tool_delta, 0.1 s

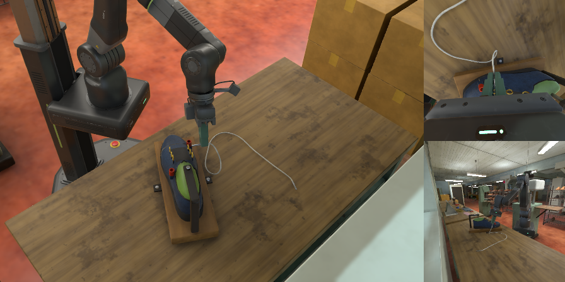R 8 839 772, 7 95 -30, 21 -31 -93, 3. Camera 946, 3 74 68, 100 -3 0

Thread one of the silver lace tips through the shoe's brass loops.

R500500500500500500497
